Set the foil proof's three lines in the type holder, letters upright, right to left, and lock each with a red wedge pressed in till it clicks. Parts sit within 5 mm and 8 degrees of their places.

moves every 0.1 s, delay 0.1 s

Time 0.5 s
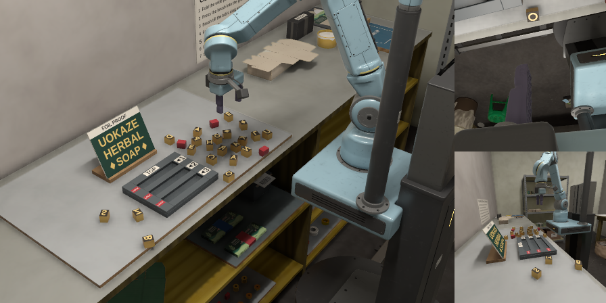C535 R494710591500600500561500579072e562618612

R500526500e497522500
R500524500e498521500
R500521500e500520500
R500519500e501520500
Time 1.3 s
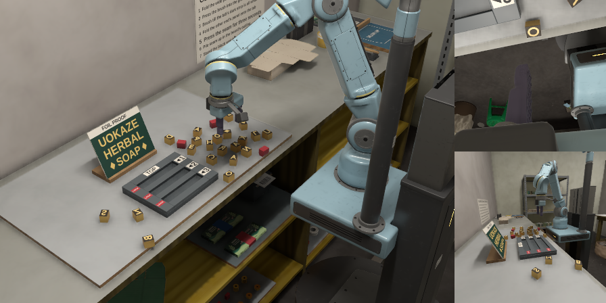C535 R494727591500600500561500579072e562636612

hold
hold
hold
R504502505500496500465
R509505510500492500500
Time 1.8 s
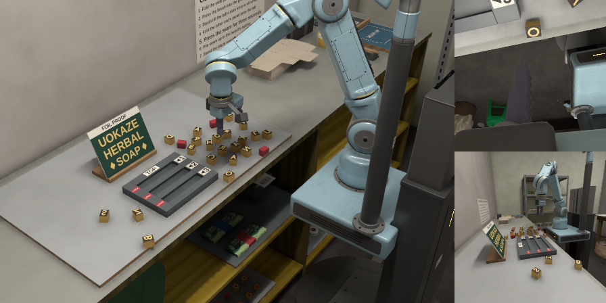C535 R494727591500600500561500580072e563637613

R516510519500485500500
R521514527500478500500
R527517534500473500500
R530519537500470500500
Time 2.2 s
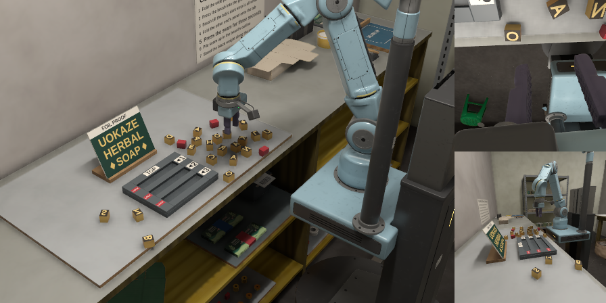C535 R500731599500600500542500591037e567635615

R532520539500469500500
R532521540500468500500
R532520539500468500500
R532520539501468500500
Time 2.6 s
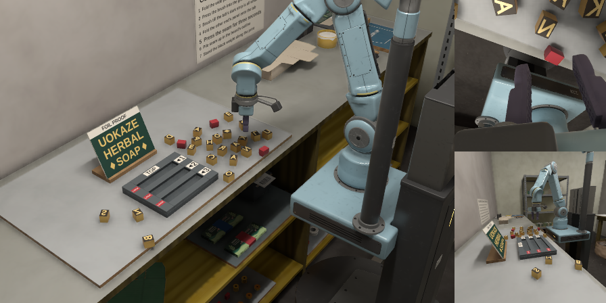C535 R514740616500600500497500600037e574634620

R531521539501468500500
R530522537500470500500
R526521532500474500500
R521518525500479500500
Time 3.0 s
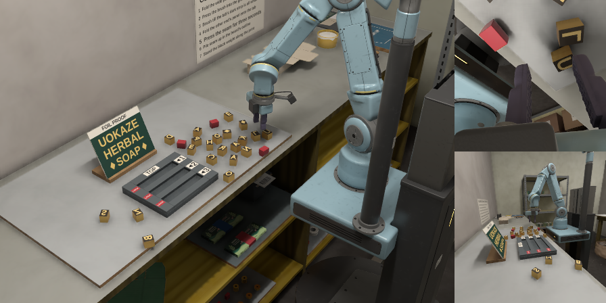C535 R527749632500600500452501588037e578634628

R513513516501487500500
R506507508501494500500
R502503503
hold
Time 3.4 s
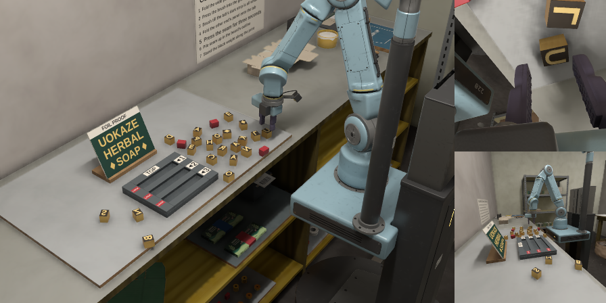C535 R533755640500600500434500575037e578636634

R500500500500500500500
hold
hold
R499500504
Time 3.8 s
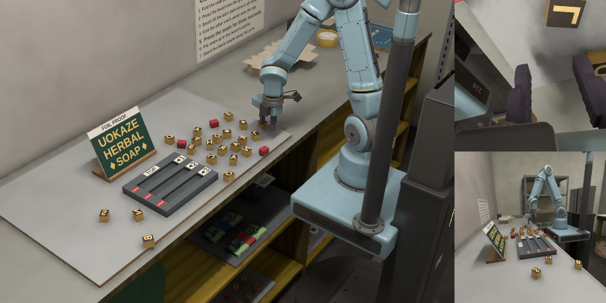C535 R534755640500600500434500575037e578636634

R498500510
R496500519
R494500525
R494502526
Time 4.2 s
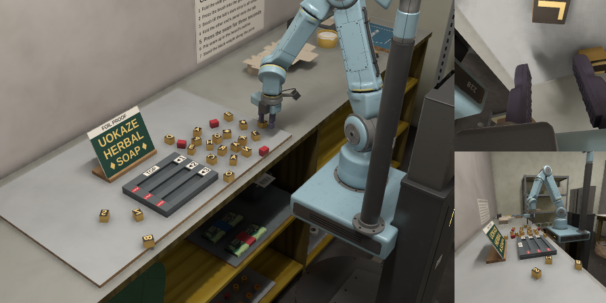C535 R532755646500600500434500575037e578638638

R495503523
R497503517
R498503509
hold
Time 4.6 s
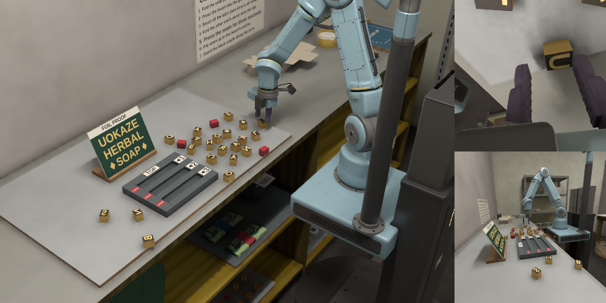C535 R530756655500600500434500575037e578640643

hold
R500500500
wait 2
R500500502
R500501504
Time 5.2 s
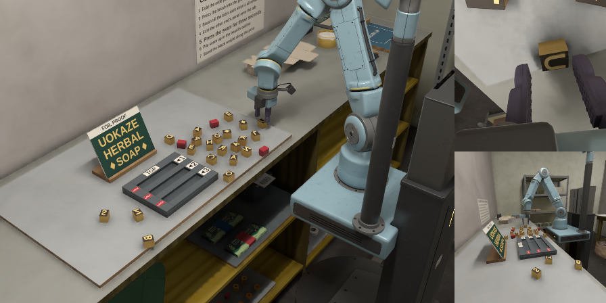C535 R530757655500600500434500575037e577640644

R500503505
R500504505499500499500
R500506504
R500509502500500500500e496506509
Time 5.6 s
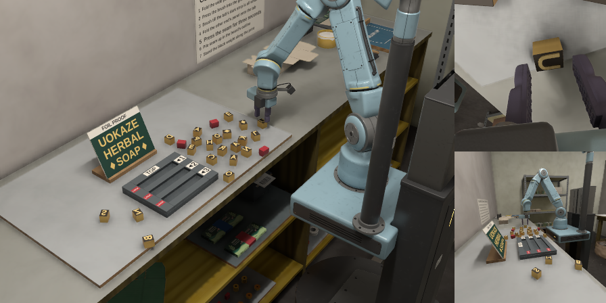C535 R530758658501600499434501575037e576641646

R500511500
R500510500
R500506500
R500502500
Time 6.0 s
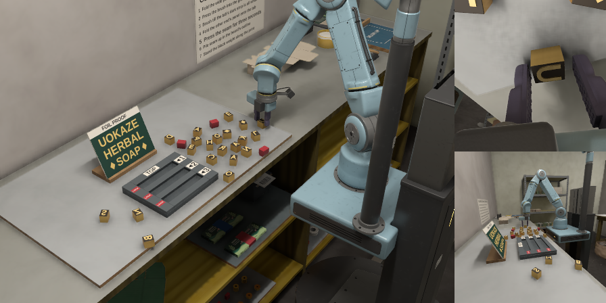C535 R530762657501600499434501575037e575643649

hold
R500500500500500500463
hold
hold
hold
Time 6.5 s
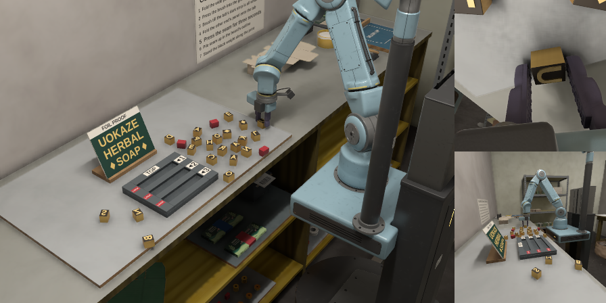C535 R530762658501600499434501575027e574643649

hold
hold
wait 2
R500488500
R499476499
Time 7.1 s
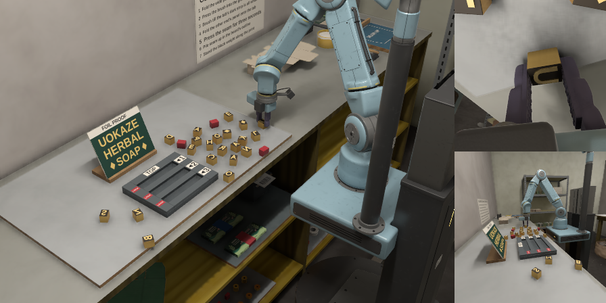C535 R530762658501600499434501575026e575643648

R498472498
R494475495
R486482488500499500500
R476490480500498500500
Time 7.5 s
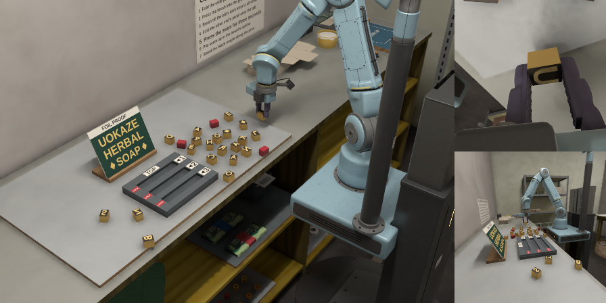C535 R528751656501600499434501575026e580639641

R467496472500497500500
R460499465500497500500
R456500462500497500500
R455500461500497500500
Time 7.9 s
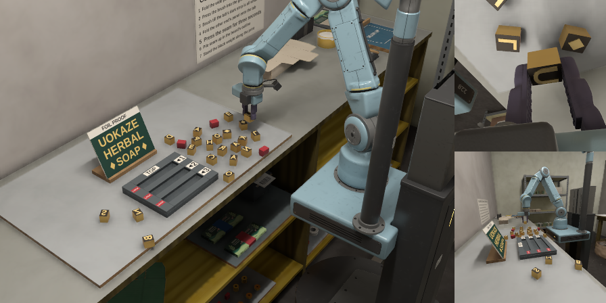C535 R516749645501600500431501572026e572640640

R457500462500497500500
R456500462500496501500
R456500462500496501500
R456500461500497500500
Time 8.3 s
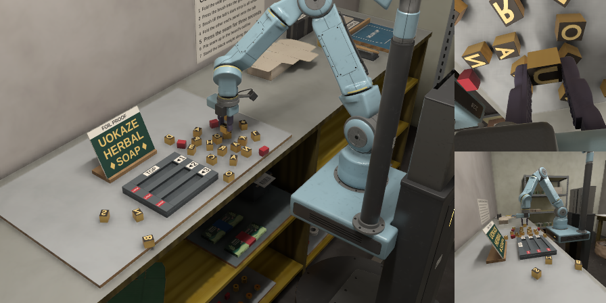C535 R496749628501600500427501569026e557645637

R456500462500497500500
R456500463500496501500
R457501462500497501500e465523487
R458502463500497500500
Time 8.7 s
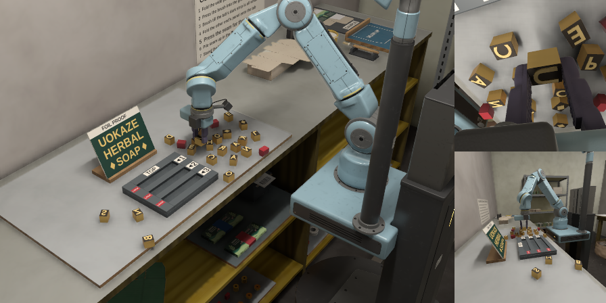C535 R477749611501600500424501565026e542653631

R464503469500497500500
R473504476
R483504486500499501500
R491503493
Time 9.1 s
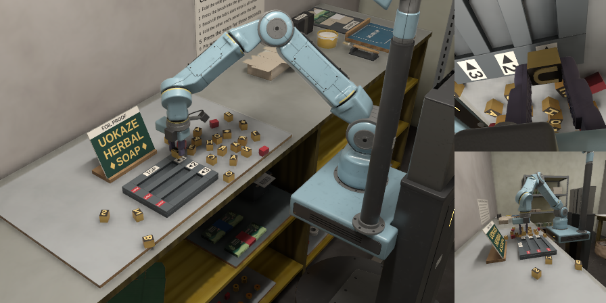C535 R462751597501600500421501562026e529662624

R497501498
hold
R500499500
hold
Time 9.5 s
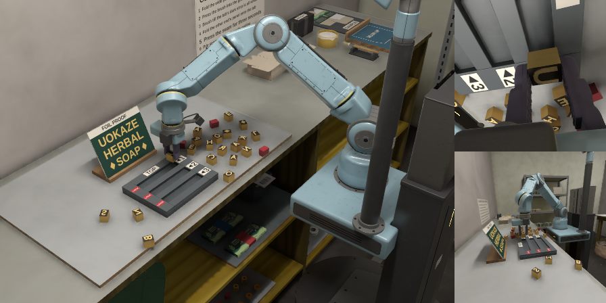C535 R459752596500600500421500561026e527664623

R500500500
R501505500
R501510501500499499500
R501511501
R500508500
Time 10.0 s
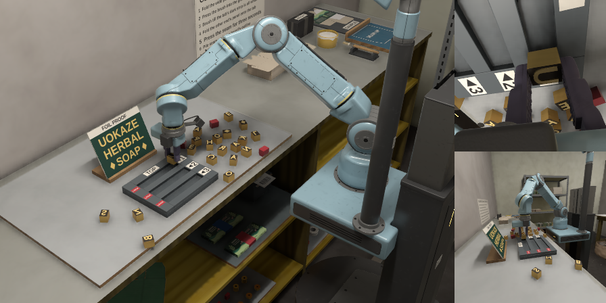C535 R460755596501600500421501561026e526665623

R501507500
R501507501
R501507501
R500504500
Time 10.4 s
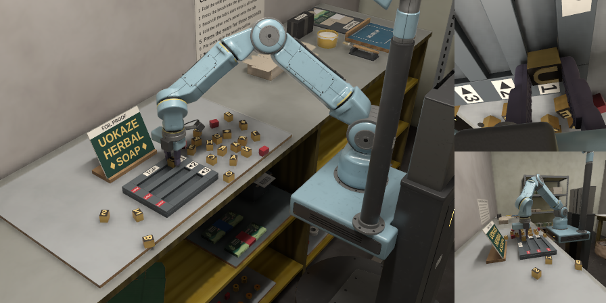C535 R460758596501600500420501561026e525667624

hold
R500500500
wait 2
R500500500500500500510
R500500500500500500506
hold
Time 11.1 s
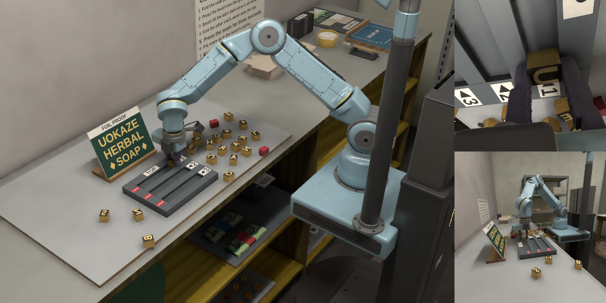C535 R460759596501600500420501561028e524667624

hold
hold
hold
R501494500
R501489500
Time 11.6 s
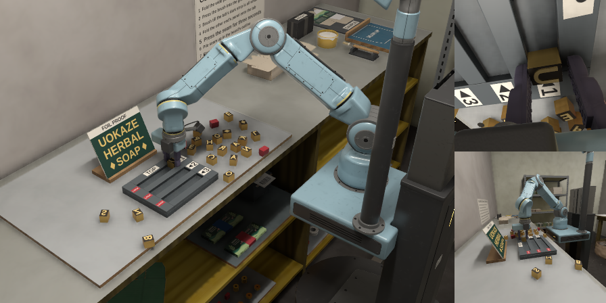C535 R460759596501600500420501561032e524667624

R503486502500501500500
R505488506500502500505
R512491514500503500500
R519495522500504500500
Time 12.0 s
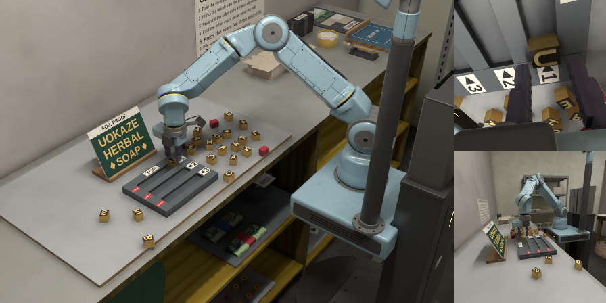C535 R461754597501600500421501562033e527664624

R526498530500506500500
R530499536500508500500
R532500538500509500500
R533501538500509500500
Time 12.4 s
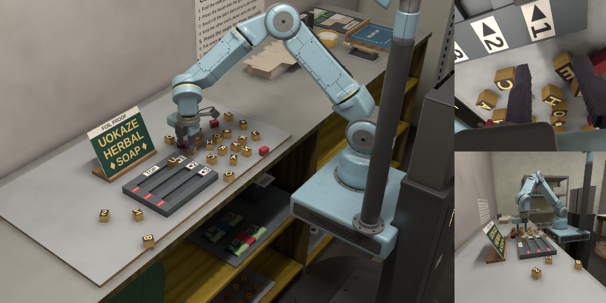C535 R471752609501600500427501568037e537657630

R533502538500508500500
R532504537500508500500
R526507531500507500500e519494516
R521508525500505500500e513497514
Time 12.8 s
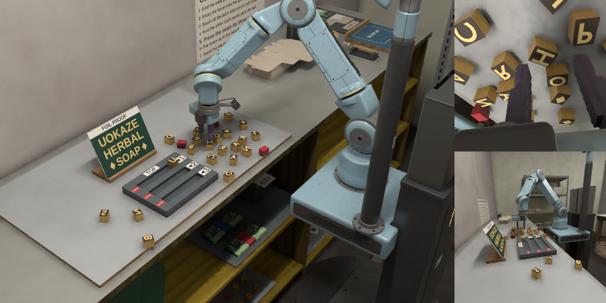C535 R486753626501600500437501577037e548651637

R513507516500503500500
R507505508
R502503503
hold
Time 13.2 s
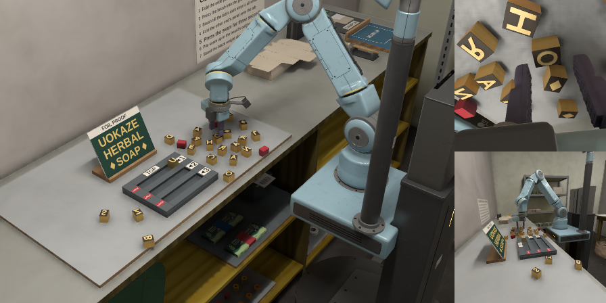C535 R492756634500600500441500581037e552650641

hold
R500506499500501499500
R500512499
R500514500
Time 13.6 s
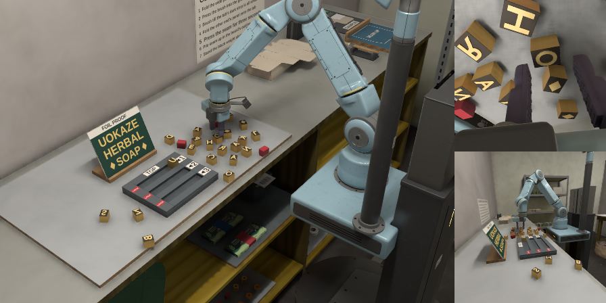C535 R492757634501600500441501581037e551650641

R500513500
R500508500
hold
hold
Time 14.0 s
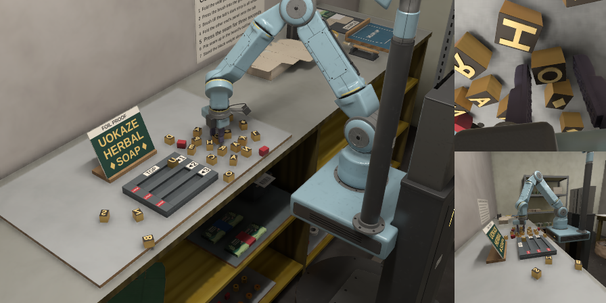C535 R492762634501600500442501581037e548653642

R500500500500500500462
hold
hold
hold
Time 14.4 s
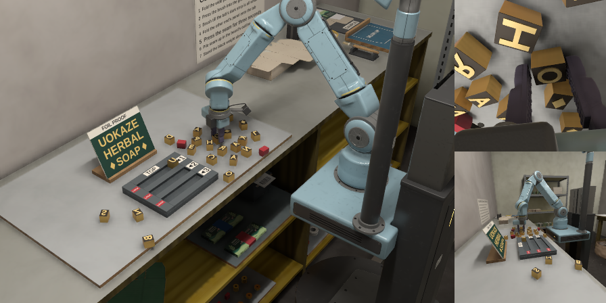C535 R492762634501600500442501581027e548653642

hold
hold
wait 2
R500488500
R500476500
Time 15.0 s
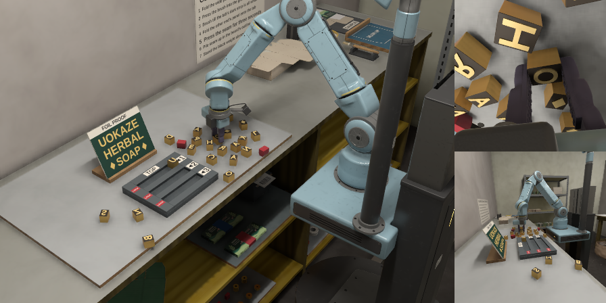C535 R492762634501600500442501581026e548653642

R498472498
R495475495500499500500
R488482486500497500500
R480490477500495500500
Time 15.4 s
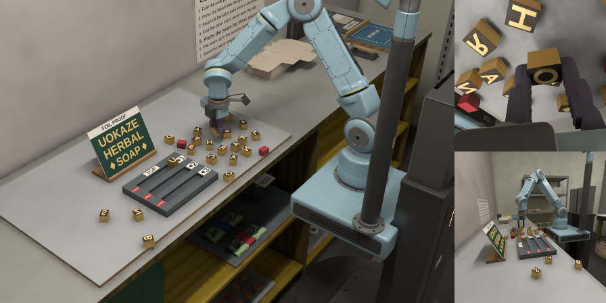C535 R491752633501600500441501581026e553648639

R471497467500493500500
R466499460500492501500
R463500457500492501500
R462500456500492500500
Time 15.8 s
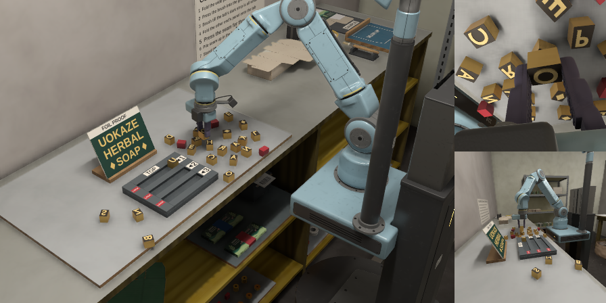C535 R480749619501600500434501575026e545652634

R462501456500491500500
R464502458500491500500
R469504464500493500500
R476504472500495501500
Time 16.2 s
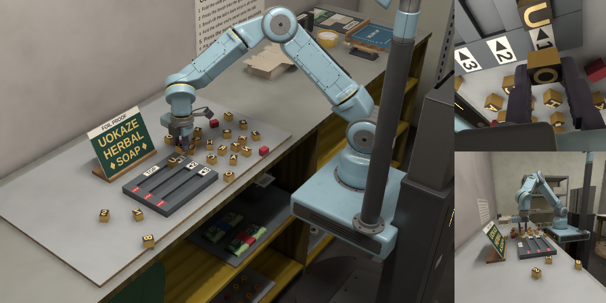C535 R464750600501600500424501565026e531660625

R485503482500497501500
R492502491
R497502497500499500500
hold
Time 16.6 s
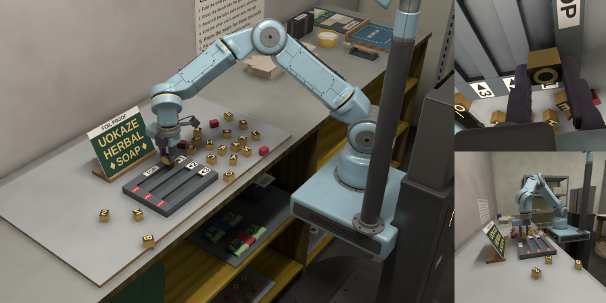C535 R456751591501600500421500561026e524666620

hold
hold
R501505500e498504503
R501510500
R500511501
